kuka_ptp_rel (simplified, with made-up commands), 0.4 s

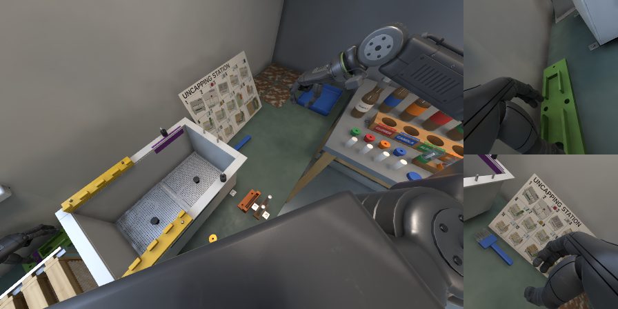R joints 104 94 -92 118 102 -64 -11, 422 -358 295, 0 0 -100, 82 58 0, 27, tips 12 19 104, 20 59 105, 5 59 105, -8 34 56, -18 33 50. L joints -62 74 32 83 142 -44 -87, 336 528 48, 9 -13 -99, -83 54 -15, 70, tips 12 2 105, 20 -81 106, 5 -80 106, -8 -34 55, -18 -33 50. Torso joints 682. Base. Head -19 57. Camera 117 -23 612, 51 -18 -84, -33 -94 0

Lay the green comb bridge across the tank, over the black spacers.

R: PTP_REL {A1 -0.06, A2 0.04, A3 -0.06, A4 0.04, A5 -0.05, A6 0.11, A7 -0.02}
L: PTP_REL {A1 -2.09, A2 -1.09, A3 3.35, A4 8.70, A5 -16.36, A6 8.87, A7 31.54}
L: GRIP(80.6)
L: SET_thumb({thumb_x 0.0, thumb_y 2.1, thumb_z -0.5})
L: SET_index({index_x 0.1, index_y -2.8, index_z -0.8})
L: SET_middle({middle_x 0.0, middle_y -2.1, middle_z -0.4})
